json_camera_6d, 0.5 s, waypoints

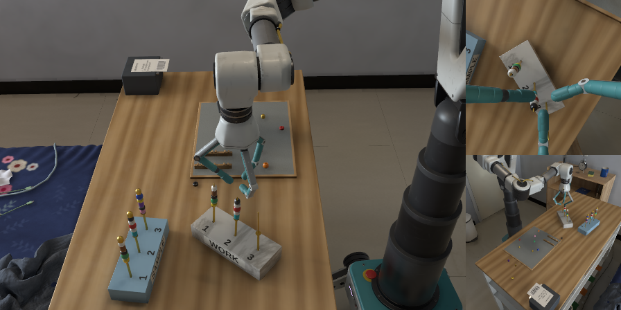R 15 76 1085, 4 75 66, 99 7 -14, 24, tips 0 -18 167, 16 9 167, -16 9 168. Base. Camera 1729, -4 -75 -66
{"arm": {"position": [0.015, 0.076, 1.085], "rotation": [0.151, -0.659, 0.737, 0.988, 0.072, -0.138], "gripper": 0.024, "thumb": [0.000, -0.018, 0.167], "index": [0.016, 0.009, 0.167], "middle": [-0.016, 0.009, 0.168]}, "base": [0.000, 0.000, 0.000]}

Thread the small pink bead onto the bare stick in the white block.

{"arm": {"position": [0.054, 0.011, 1.285], "rotation": [-0.016, -0.661, 0.750, 0.999, -0.041, -0.015], "gripper": 0.024, "thumb": [0.000, -0.019, 0.167], "index": [0.016, 0.009, 0.167], "middle": [-0.016, 0.010, 0.168]}, "base": [0.000, 0.000, 0.000]}
